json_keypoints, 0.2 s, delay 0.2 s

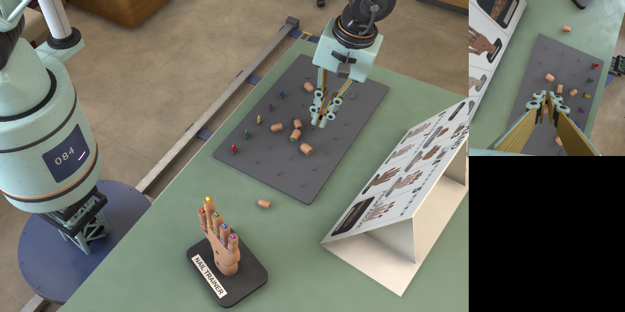R 660 374 87, -15 -12 -98, -97 -16 16, 7. Base. Camera 972 -414 968, -37 51 -78, 84 55 -5
{"arm": {"points": [677.6, 387.5, 204.7, 672.9, 375.7, 84.6, 647.1, 371.4, 89.0]}, "base": [0.0, 0.0, 0.000]}

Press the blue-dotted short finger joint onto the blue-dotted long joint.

{"arm": {"points": [685.9, 347.9, 253.7, 674.1, 297.1, 145.2, 654.6, 296.4, 149.5]}, "base": [0.0, 0.2, 0.000]}
